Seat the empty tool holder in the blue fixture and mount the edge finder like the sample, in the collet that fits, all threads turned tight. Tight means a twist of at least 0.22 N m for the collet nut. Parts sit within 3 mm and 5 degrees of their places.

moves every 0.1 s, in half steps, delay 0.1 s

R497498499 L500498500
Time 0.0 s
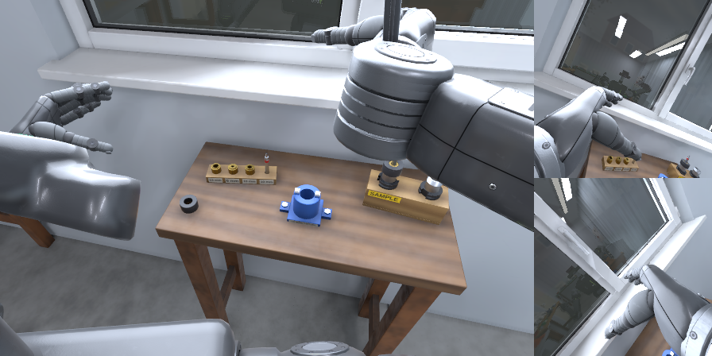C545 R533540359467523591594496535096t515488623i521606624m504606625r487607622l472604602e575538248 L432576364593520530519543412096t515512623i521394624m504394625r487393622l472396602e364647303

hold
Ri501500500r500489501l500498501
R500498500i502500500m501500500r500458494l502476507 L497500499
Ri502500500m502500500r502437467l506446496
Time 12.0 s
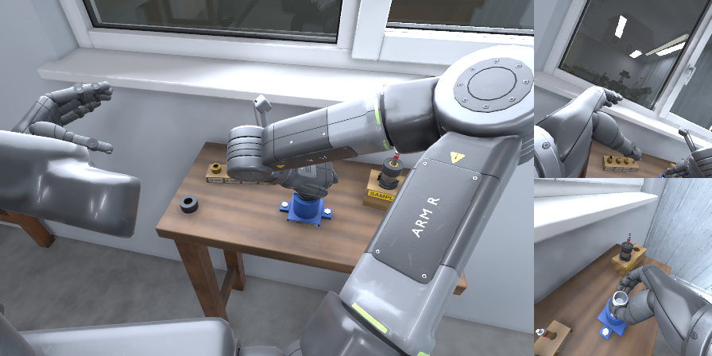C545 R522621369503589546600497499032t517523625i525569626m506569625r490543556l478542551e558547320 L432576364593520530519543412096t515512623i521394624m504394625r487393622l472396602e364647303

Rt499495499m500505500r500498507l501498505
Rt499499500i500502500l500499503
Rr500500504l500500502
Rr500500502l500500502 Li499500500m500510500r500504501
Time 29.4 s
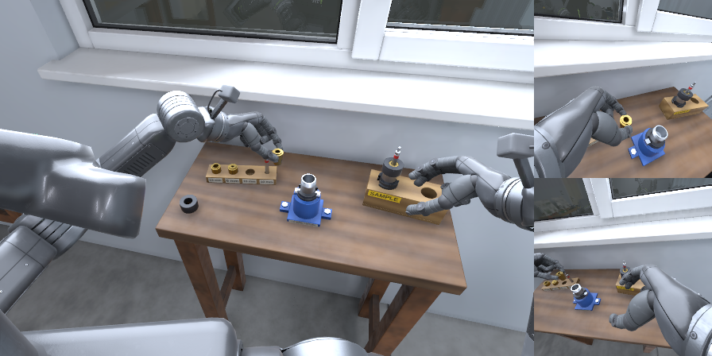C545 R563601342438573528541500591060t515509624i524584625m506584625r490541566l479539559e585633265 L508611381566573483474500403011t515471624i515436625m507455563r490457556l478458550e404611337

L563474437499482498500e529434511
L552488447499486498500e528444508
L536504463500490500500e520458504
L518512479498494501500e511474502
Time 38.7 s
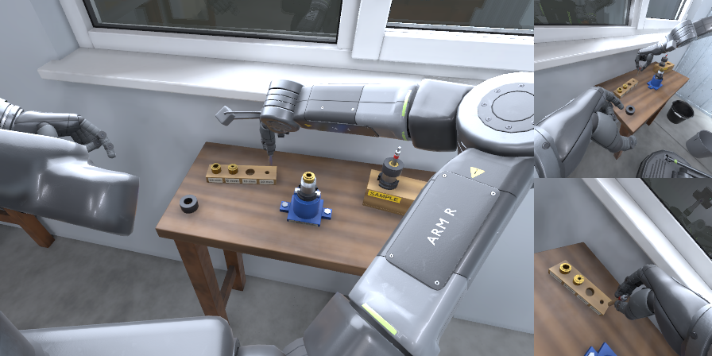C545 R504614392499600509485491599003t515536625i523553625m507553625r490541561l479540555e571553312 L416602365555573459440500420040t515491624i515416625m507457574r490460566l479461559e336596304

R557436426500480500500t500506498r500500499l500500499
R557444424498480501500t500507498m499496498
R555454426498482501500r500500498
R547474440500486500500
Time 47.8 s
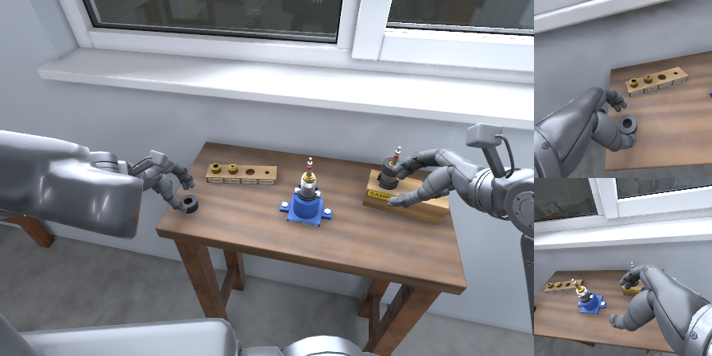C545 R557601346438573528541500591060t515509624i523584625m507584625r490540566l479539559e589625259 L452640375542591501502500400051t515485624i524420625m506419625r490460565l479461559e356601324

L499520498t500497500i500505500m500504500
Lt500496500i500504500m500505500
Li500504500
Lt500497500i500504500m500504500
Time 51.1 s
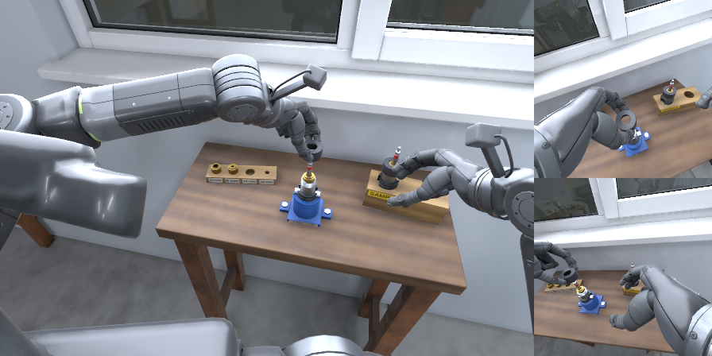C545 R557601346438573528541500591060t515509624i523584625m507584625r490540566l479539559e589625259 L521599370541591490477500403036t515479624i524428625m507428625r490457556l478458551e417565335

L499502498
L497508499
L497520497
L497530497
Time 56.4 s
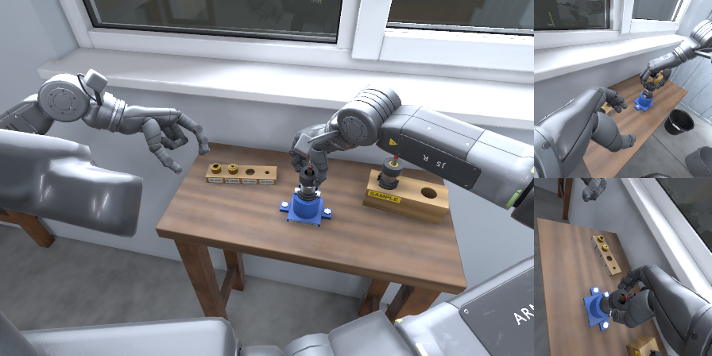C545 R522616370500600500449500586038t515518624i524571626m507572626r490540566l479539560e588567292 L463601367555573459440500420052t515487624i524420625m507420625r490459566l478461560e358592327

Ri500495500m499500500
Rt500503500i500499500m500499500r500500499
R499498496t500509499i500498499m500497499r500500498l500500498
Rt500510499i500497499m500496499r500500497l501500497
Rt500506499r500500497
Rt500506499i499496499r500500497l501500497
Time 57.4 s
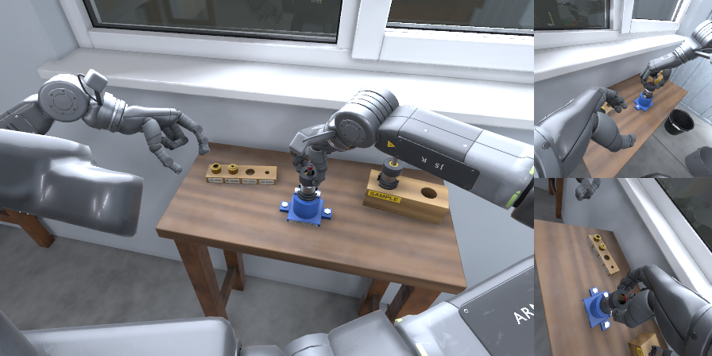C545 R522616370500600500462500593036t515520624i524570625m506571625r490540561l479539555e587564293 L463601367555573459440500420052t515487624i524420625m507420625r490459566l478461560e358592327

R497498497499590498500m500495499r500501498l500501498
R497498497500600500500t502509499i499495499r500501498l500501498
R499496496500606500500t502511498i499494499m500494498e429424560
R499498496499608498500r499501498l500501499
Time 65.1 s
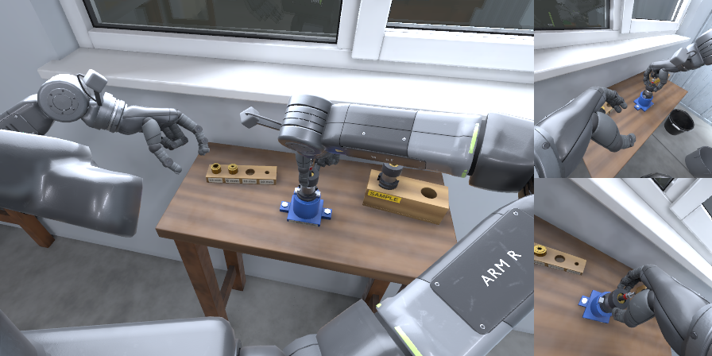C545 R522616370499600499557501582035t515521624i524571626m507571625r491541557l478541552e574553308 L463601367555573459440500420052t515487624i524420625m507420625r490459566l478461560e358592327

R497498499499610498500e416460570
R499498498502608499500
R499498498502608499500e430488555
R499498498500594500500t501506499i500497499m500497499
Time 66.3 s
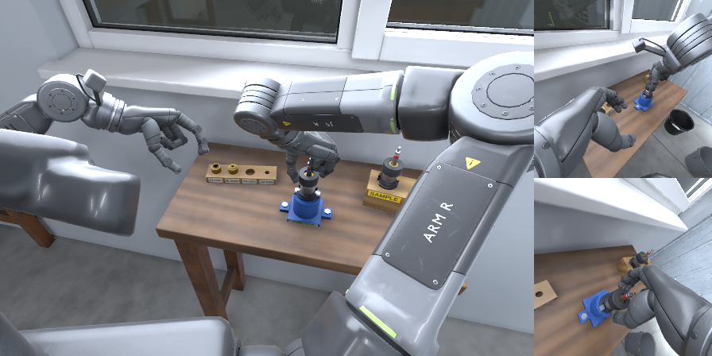C545 R522616370500600499584500554048t515515624i524578626m507578626r490542559l478540553e565549315 L463601366555573459440500420052t515487624i524420625m507420625r490459566l478461560e358592327

R499498498501392502500r500499506l500499502
R499496498502392499500l500500502e584562430
R501498496502392499500r500501503
R501498497500394500500r500500502
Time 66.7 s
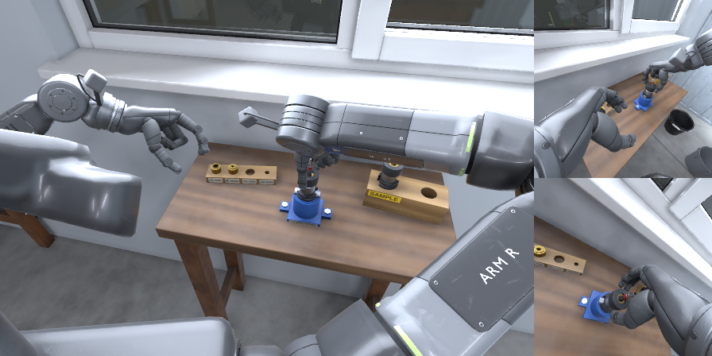C545 R522617370500600500523500597048t515515624i524578626m507578626r490541564l478540557e582561301 L463601367555573459440500420052t515487624i524420625m507420625r490459566l478461560e358592327

R499498498500402500500l500500502
R497498499500410500500t500504500i500496500m500496500l501499503
R497498499501426502500t500505500i500495500m500494500r500500501e519540481
R500496500501444502500i500495500
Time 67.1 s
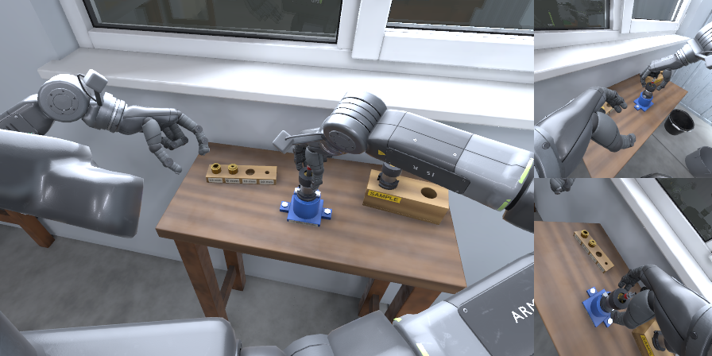C545 R522616370500600500460500592042t515518624i524575626m507575626r490540566l479539559e589570294 L463601367555573459440500420052t515487624i524420625m507420625r490459566l478461560e358592327

R499496498502470499500t500504500i500494500m500494500
R499496498502490499500t500499500i500494500m500494500
Rt500501500i499499500m500499500
Rt500506499i499498499m500498498r500500499l500500499
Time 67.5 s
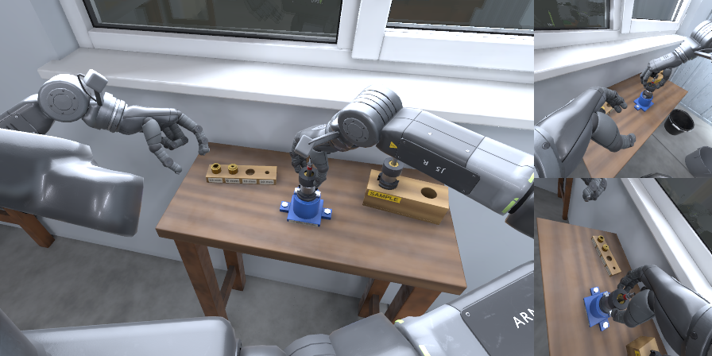C545 R522616370500600500448500586039t515519624i524572626m507572626r490540566l479539560e589572293 L463601367555573459440500420052t515487624i524420625m507420625r490459566l478461560e358592327

Rt500511498i499496499m499496498r500500497l500500497
R499498496500516500500t501512498i499494499m499494498l501500497
R499498498500536500500r500500497
R497498497499560498500i499493498m500493498r500500497l501501497
R497498497499580498500r500500497
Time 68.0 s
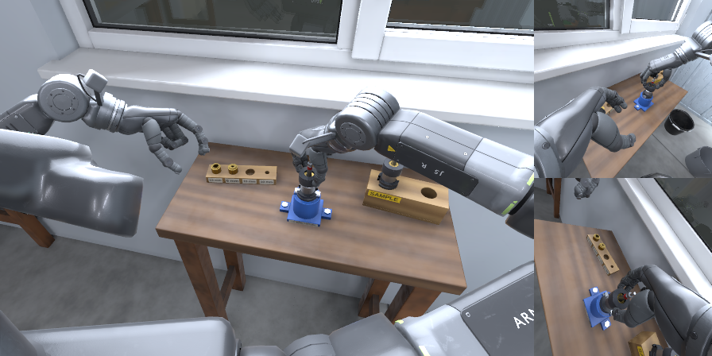C545 R522616370500600500464500593036t515521624i524572626m506572625r490540563l479539557e588569294 L463601367555573459440500420052t515487624i524420625m507420625r490459566l478461560e358592327

R497498499500594500500r500500497l500500498e467448541
R499498498500602500500i499493499r500500497l500500498
R499498496500606500500
R497498497499608498500t501511498r500501497l500501498e424436574
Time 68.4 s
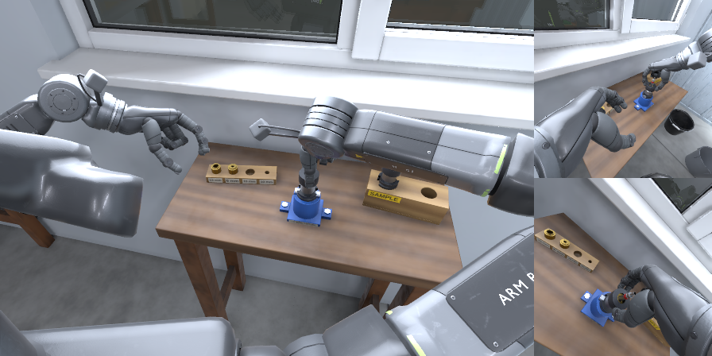C545 R522617370500600500530500595036t515521624i524572625m506571625r490540559l479539553e579557304 L463601367555573459440500420052t515487624i524420625m507420625r490459566l478461560e358592327

R497498499500608500500
R499498498500608500500
R499498498500608500500e420472563
R499498498499610498500r499501499l500501499
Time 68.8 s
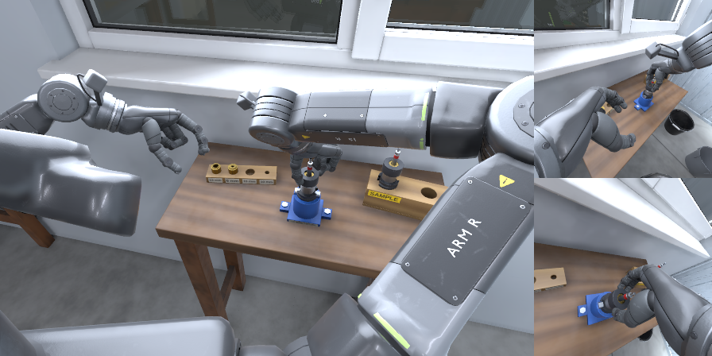C545 R522617370500600500588500548036t515521624i524571625m506571625r490541557l479540552e562548317 L463601367555573459440500420052t515487624i524420625m507420625r490459566l478461560e358592327

R499498498500598500500t501506499i500497499m500497499r500501499
R499498496500578500500t500501500i500499500m500499500r500499500l500500501e459506535
R499496496500542500500t500499500i500501500m500501500r500499501l500499501
R499498498500494500500t500499500i500502500m500501500
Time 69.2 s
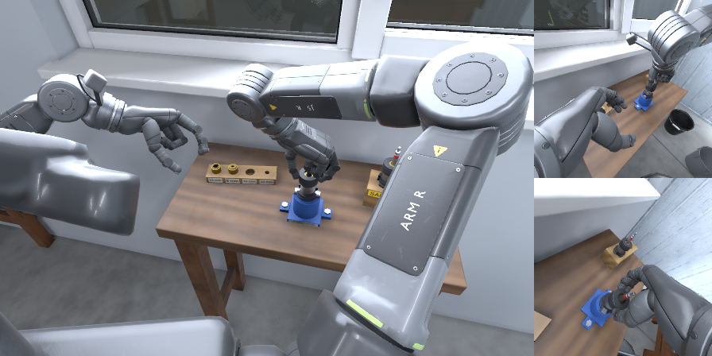C545 R522617370500600500599500487038t514520624i524572625m506572625r490541557l478541552e553548324 L463601367555573459440500420052t515487624i524420625m507420625r490459566l478461560e358592327

R499498498500450500500t500498500i500502500m500502500
R499498498500418500500t500497500i500503500m500503500
R499498498500400500500t500496500i500504500m500505500r500500502l501500502e561510456
R499498498501392502500i500504500r500500504l501498503
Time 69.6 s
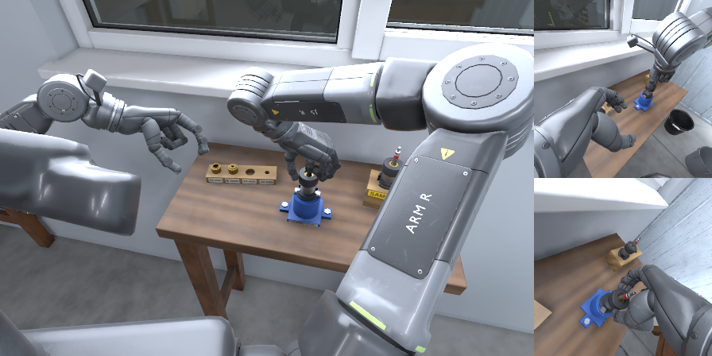C545 R522617370500600499597500526043t514517624i524575625m506575625r490540557l478540552e561548318 L463601366555573459440500420052t515487624i524420625m507420625r490459566l478461560e358592327

R499498498501392502500t501499500r500499504l501499505
R499496498500392500500r500500505e583546434
R499496498502394499500r500500504l500500503
R499498498502392499500r500501503
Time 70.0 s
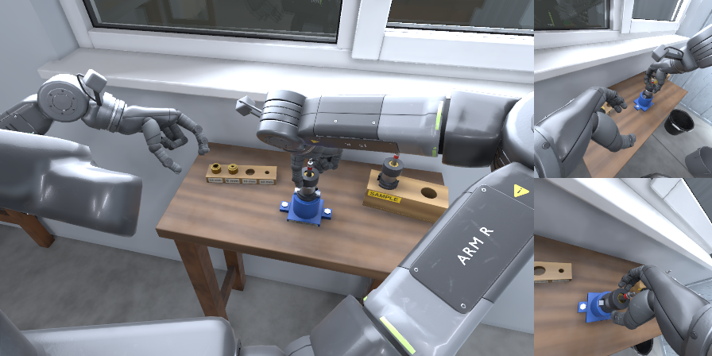C545 R522617370500600499551501586048t515515624i524578625m506578625r490540563l479539557e578557305 L463601367555573459440500420052t515487624i524420625m507420625r490459566l478461560e358592327

R499498498500396500500r500500502l500500502
R499498498500400500500
R499496498501408502500t500503500i500497500m500496500e535556461
R499498498501422502500t500505500i500495500m500495500
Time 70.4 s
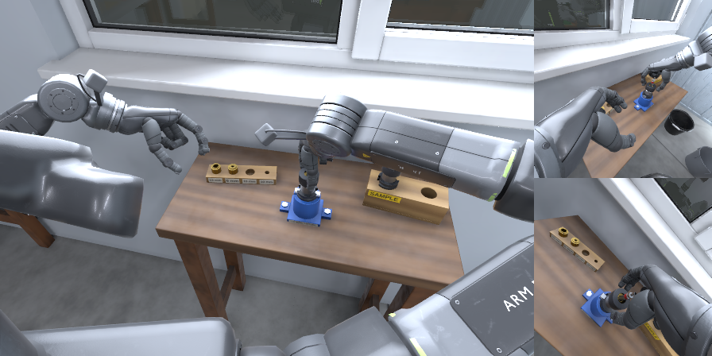C545 R522617370501600500481500598048t515515624i524578625m506578625r490540566l479539559e588568294 L463601367555573459440500420052t515487624i524420625m507420625r490459566l478461560e358592327

R499498498501442502500i500495500m500495500
R497498499500468500500t500504500i500495500m500495500
Rt500504500i500495500m500495500
Rt500499500i500495500m500500499
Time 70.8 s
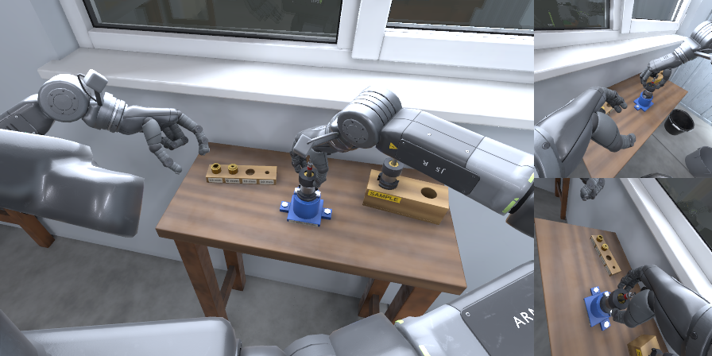C545 R522617370500600500449500586038t515520624i524572625m506572626r490540566l479539559e589571293 L463601367555573459440500420052t515487624i524420625m507420625r490459566l478461560e358592327

Rt500502500i499499500m500498499
Rt500507499i499498499m500496499r500500499l500500499
Rt501511498i499496499m500494499r500500497l501500497
Rt500508499i500496499m500496499
R501498496t500508499m500495499r500500497l501501497
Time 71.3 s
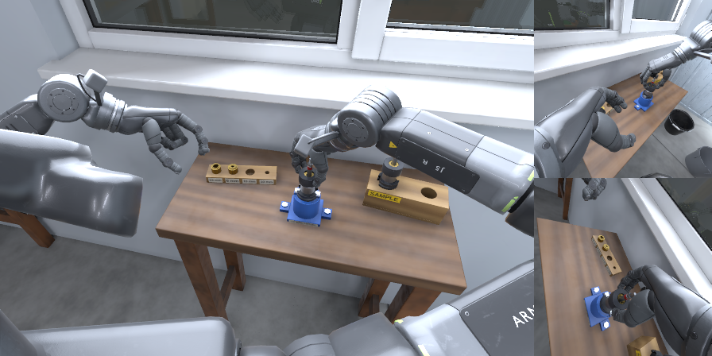C545 R522617370500600500449500586036t515521624i524571625m506572625r490540564l479539558e589571293 L463601367555573459440500420052t515487624i524420625m507420625r490459566l478461560e358592327

Rr500500497l501500497
Ri499495499l500500498
Rt500509498i499494499m500493498r500500497l500500498
Rt500510498r500500497l500500498
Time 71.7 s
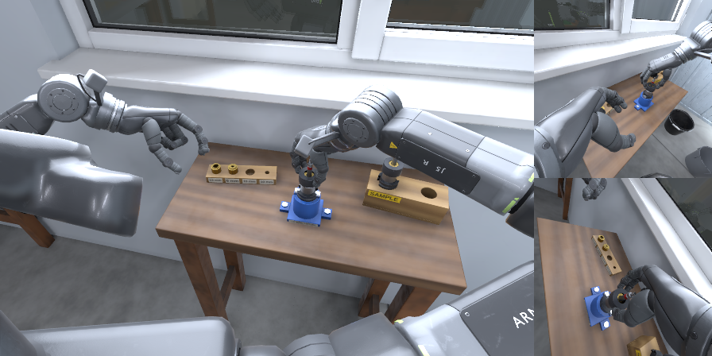C545 R522617370500600500449500586036t515521624i524572625m506572626r491540560l479539554e589571293 L463601367555573459440500420052t515487624i524420625m507420625r490459566l478461560e358592327

Rt500511498i499493499l500501498
R499498496500512500500r499501498
R499498496500534500500l500501499
R499500496499558498500t501510498m500492498l500501499
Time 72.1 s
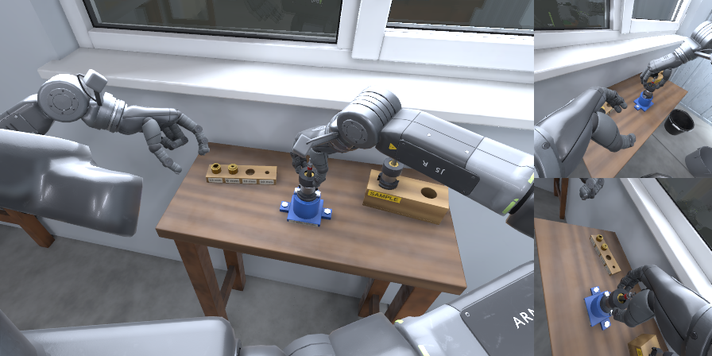C545 R522617370499600500458500591036t514521624i524571626m506572626r490541557l479540552e589571293 L463601367555573459440500420052t515487624i524420625m507420625r490459566l478461560e358592327

R499500496499578498500r500501499e481468525
R499498496499594498500
R499500496500604500500
R499500496500606500500r500502499l500501499e434432568
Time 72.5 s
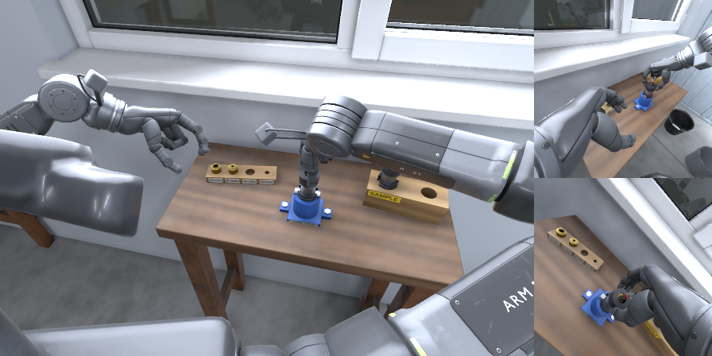C545 R522617370499600500518501598036t515521624i524571626m507572626r490541557l478541551e583561300 L463601367555573459440500420052t515487624i524420625m507420625r490459566l478461560e358592327

R499498496499610498500
R499498496499610498500e414444577
R499500496499608498500
R499498496499608498500
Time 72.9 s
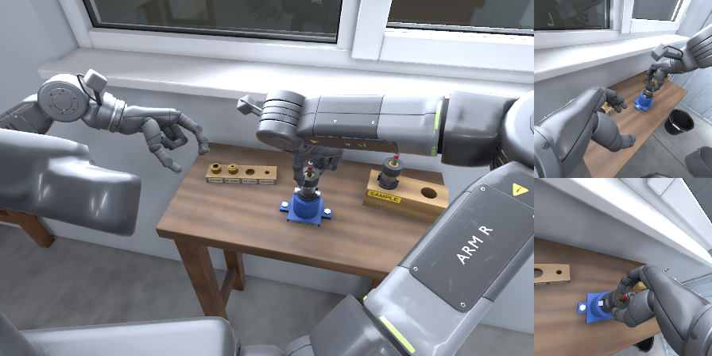C545 R522617370499600500582501557036t515521624i524571626m507572626r490543556l478542551e567550314 L463601367555573459440500420052t515487624i524420625m507420625r490459566l478461560e358592327

R499498496499608498500e426488561
R499498496499600498500t501507499i499496499m500496499
R499498496500578500500t500501500i500499500m500499500
R499498496500546500500t500499500i500501500m500501500
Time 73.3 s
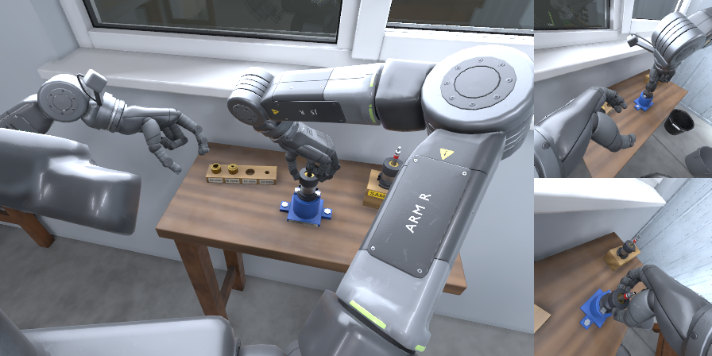C545 R522617370500600500600500492036t515520624i524572626m507572626r490543556l478542551e554548323 L463601367555573459440500420052t515487624i524420625m507420625r490459566l478461560e358592327

R499498496500500500500t500499500i500502500m500502500
R499498498500454500500t500498500i500502500m500502500
R500498500501420502500t500498500i500502500m500503500e542502469
R500498500501402502500t500495500i500505500m500505500r500498502l500499502
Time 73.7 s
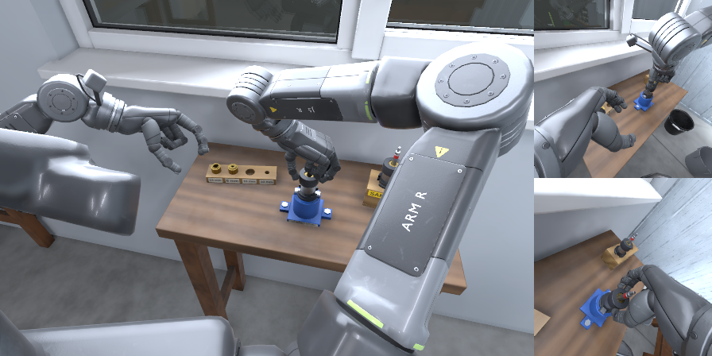C545 R522617370500600500599500515041t515518624i524574626m507574626r490543556l478542551e557547321 L463601367555573459440500420052t515487624i524420625m507420625r490459566l478461560e358592327

R499498498500392500500t500497500r500499504l500499503e573520448
R499498498500392500500r500497505l501498506
R499498498500394500500i499501500r500499506l500499504
R499498498501392502500r500500504e583558428
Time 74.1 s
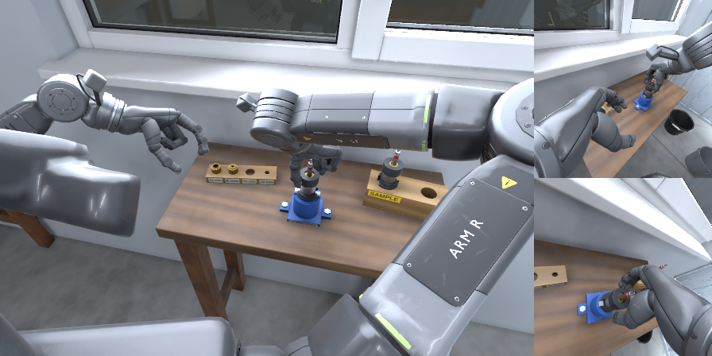C545 R522617370500600499561501579048t515515624i524579626m507578626r490540561l478540556e573553309 L463601367555573459440500420052t515487624i524420625m507420625r490459566l478461560e358592326

R499498496501392502500r500501503l500500502
R499496498502396499500r500500502
R499496498502400499500r500500502e549564445
R499498498501406502500t500503500i500497500m499496500r500499502l501499502
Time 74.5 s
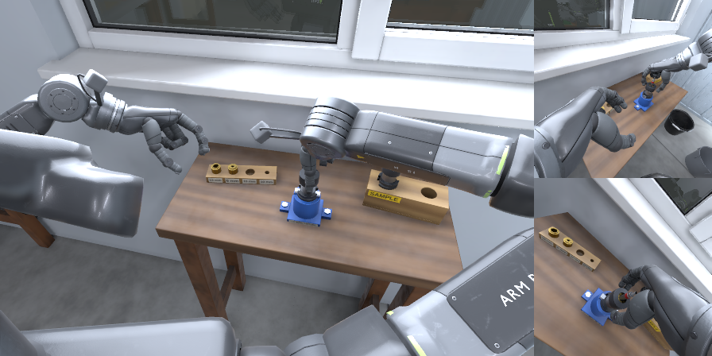C545 R522617369500600500491500600049t515515624i523579626m507579626r490541565l478540558e586566296 L463601367555573459440500420052t515487624i524420625m507420625r490459566l478461560e358592327

R499498498501422502500t500505500i500495500m499494500
R500496500503440501500i500494500m500494500
R497496499502466499500t500504500i500494500m500494500
R499498498500488500500t500504500i500494500m500499499
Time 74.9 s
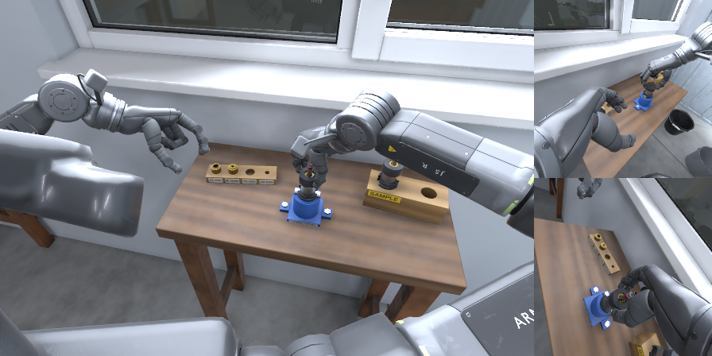C545 R522617370500600500449499586039t515519624i523573626m506573626r490540566l479539559e589571293 L463601367555573459440500420052t515487624i524420625m507420625r490459566l478461560e358592327

Rt500501500i500498500m500498499
R499498496t500505499i500497499m500496498r500501499l500500499
Rt500509498i499495498m500494498r500500497l500500497
R499498496499512498500t500507499i499496499m500495499l501500497
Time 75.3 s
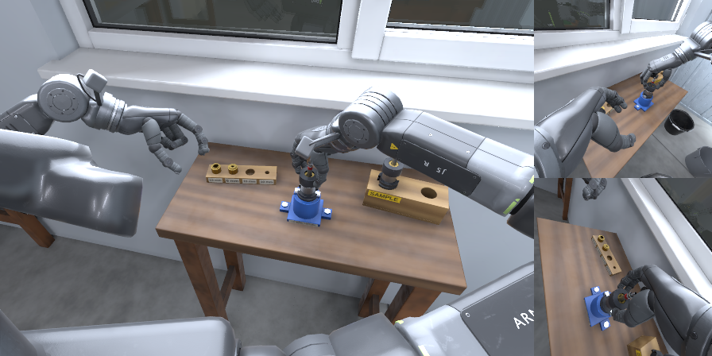C545 R522617370499600500449500586037t515521624i524572625m506572625r490540565l479539558e589571293 L463601367555573459440500420052t515487624i524420625m507420625r490459566l478461560e358592327

R499498496499532498500r500500497
R499498496500556500500t501507499i500495499m500495499r500500497l501501498e491484511
R499498498500576500500t501508499m500494499r500500497l500500498
R499498498500590500500t502509498i499494499m500493498r500500497l500500498
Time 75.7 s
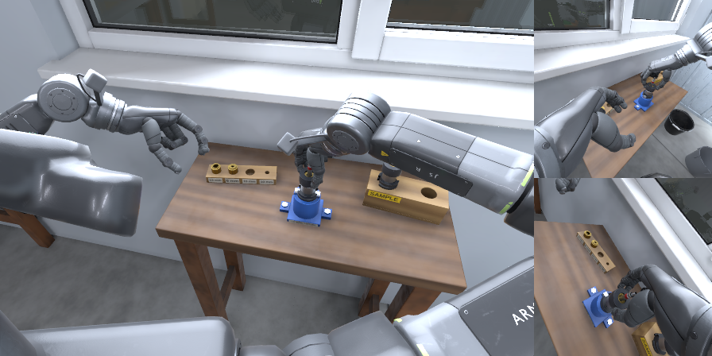C545 R522617370500600500482500598036t515521624i524572625m506572626r490540561l479540555e588568295 L463601367555573459440500420052t515487624i524420625m507420625r490459566l478461560e358592327

R497498497499600498500r500500497l500500498e453438556
R497498497499606498500l500501498
R497498499500608500500t500509499i499493499r500501497l500501498
R499498496500610500500e417440572
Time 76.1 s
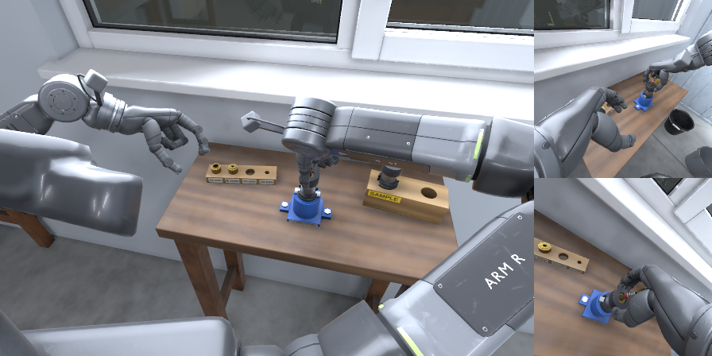C545 R522617370500600500552500585036t516521624i524572625m506572625r491540558l479540553e576554307 L463601367555573459440500420052t515487624i524420625m507420625r490459566l478461560e358592327

R499498496499610498500
R499498496499608498500t500510498i499494499r499501499l500501499e419474567
R499498496500608500500
R499498496500602500500t500506499i499496499m500496499
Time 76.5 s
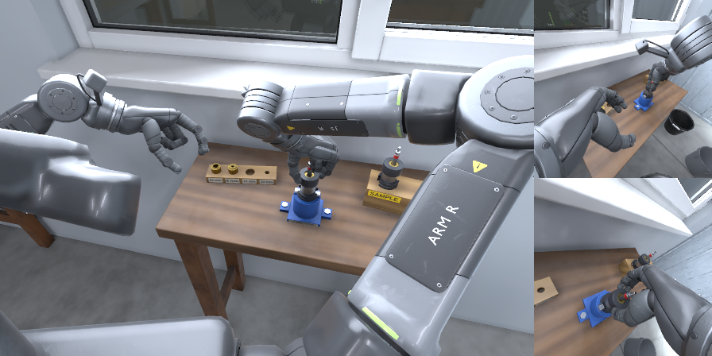C545 R522617370500600500597500524036t516521624i524572626m506572625r490541557l478541551e559548319 L463601367555573459440500420052t515487624i524420625m507420625r490459566l478461560e358592327

R499498496500582500500t500501500i500499500m500499500r501500500l500499500
R499498496500550500500t500499500i500501500m500501500l500499501e477510525
R499498496500502500500t500499500i500501500m500502500
R499498498500460500500t500498500i500502500m500502500r500499500
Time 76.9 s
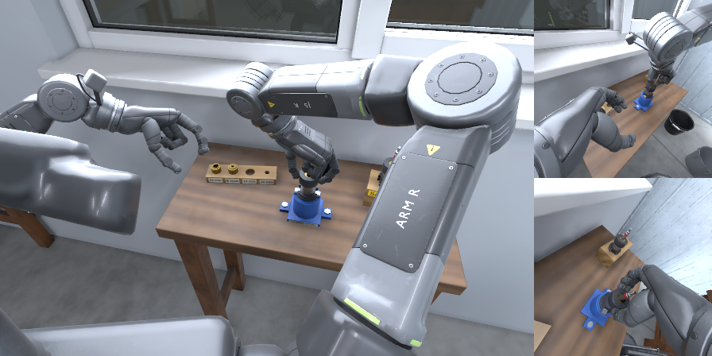C545 R522617369500600500599500488039t516519624i524574626m506573625r491541557l478540552e554548324 L463601367555573459440500420052t515487624i524420625m507420625r490459566l478461560e358592327

R499496498500424500500t500497500i500502500m500503500
R499496498500402500500t500495500i500505500m500505500r500499502l501500502
R499498498501392502500t500497500r499500506e574518445
R500498500501392502500r499500505l501499505
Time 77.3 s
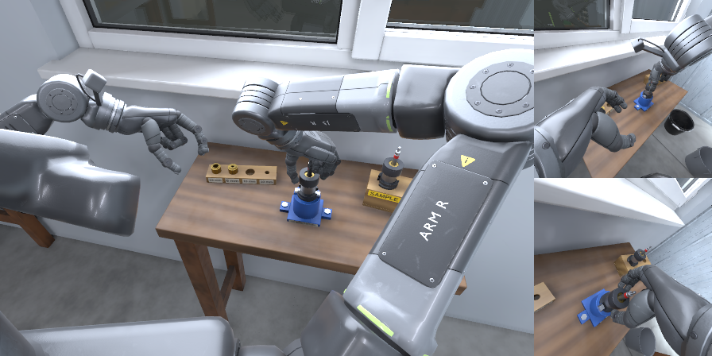C545 R522617369500600499587500550048t516515624i524578626m507578626r491540559l479540553e564549316 L463601366555573459440500420052t515487624i524420625m507420625r490459566l478461560e358592327

R502498499500394500500l500499504
R499498498502394499500t499500500r500500502l500500503e583558432
R499498496500392500500i499500500r500500502l500500502
R499498496500394500500r500500502l500500502
